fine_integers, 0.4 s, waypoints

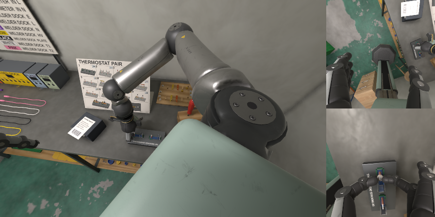R 422 -217 48, 2 -3 -100, 50 -86 4, 7, tips 0 -14 129, 23 87 140, 0 10 130, -23 94 137. L 398 102 403, 0 0 -100, 0 -100 0, 126, tips 0 76 145, 23 -74 147, 0 -74 147, -23 -74 147. Base. Head -52 52. Camera 101 -60 674, 38 -48 -79, -79 -62 0
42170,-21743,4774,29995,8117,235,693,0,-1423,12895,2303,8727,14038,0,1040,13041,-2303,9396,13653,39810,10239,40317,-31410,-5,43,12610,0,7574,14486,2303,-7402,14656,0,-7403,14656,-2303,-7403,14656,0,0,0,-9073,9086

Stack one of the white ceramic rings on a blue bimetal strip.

42136,-21760,4163,30001,8108,249,0,0,-1188,12730,2303,8774,13971,0,627,12805,-2303,9417,13660,39821,10246,40313,-31415,-7,28,12610,0,7573,14486,2303,-7403,14656,0,-7403,14656,-2303,-7403,14656,16,16,3,-9067,9086
